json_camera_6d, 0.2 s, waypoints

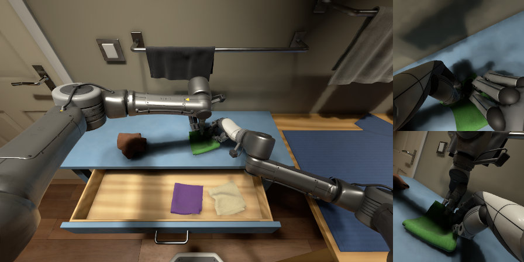R 74 16 729, -42 33 85, -36 -92 18, 8, tips 16 38 134, 25 63 135, 6 63 135, -11 64 132. L 20 5 749, 12 91 40, 28 36 -89, 0, tips 17 -44 134, 25 -57 136, 7 -57 136, -11 -51 132. Base. Head 0 47. Camera 1412, 0 -68 -73
{"right": {"position": [0.074, 0.016, 0.729], "rotation": [-0.834, 0.227, -0.503, -0.355, -0.918, 0.176], "gripper": 0.008, "thumb": [0.016, 0.038, 0.134], "index": [0.025, 0.063, 0.135], "middle": [0.006, 0.063, 0.135], "ring": [-0.011, 0.064, 0.132]}, "left": {"position": [0.020, 0.005, 0.749], "rotation": [0.952, -0.223, 0.208, 0.279, 0.360, -0.891], "gripper": 0.000, "thumb": [0.017, -0.044, 0.134], "index": [0.025, -0.057, 0.136], "middle": [0.007, -0.057, 0.136], "ring": [-0.011, -0.051, 0.132]}, "base": [0.000, 0.000, 0.000], "head": [-0.001, 0.820]}

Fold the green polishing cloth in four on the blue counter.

{"right": {"position": [0.073, 0.019, 0.734], "rotation": [-0.838, 0.227, -0.497, -0.363, -0.911, 0.197], "gripper": 0.009, "thumb": [0.017, 0.039, 0.134], "index": [0.025, 0.063, 0.135], "middle": [0.006, 0.063, 0.135], "ring": [-0.011, 0.064, 0.132]}, "left": {"position": [0.019, 0.008, 0.754], "rotation": [0.955, -0.220, 0.200, 0.269, 0.354, -0.895], "gripper": 0.000, "thumb": [0.018, -0.056, 0.130], "index": [0.023, -0.049, 0.133], "middle": [0.006, -0.053, 0.134], "ring": [-0.011, -0.051, 0.132]}, "base": [0.000, 0.000, 0.000], "head": [-0.003, 0.821]}
